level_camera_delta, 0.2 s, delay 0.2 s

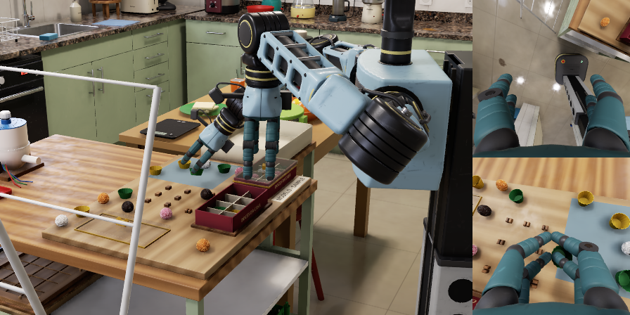R -120 619 1711, -63 77 9, 22 6 97, 0, tips 18 -6 131, 19 7 131, -19 9 131, -19 -6 131. L 46 395 1117, 0 100 0, 11 0 99, 112, tips 19 66 131, 19 -66 131, -19 -66 131, -19 66 131. Base. Camera 708, 0 33 94, 100 0 0

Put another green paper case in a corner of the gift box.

R597465417486595517500t500501499i500498499m500497498r500502499 L499500499500500500500 B500500500
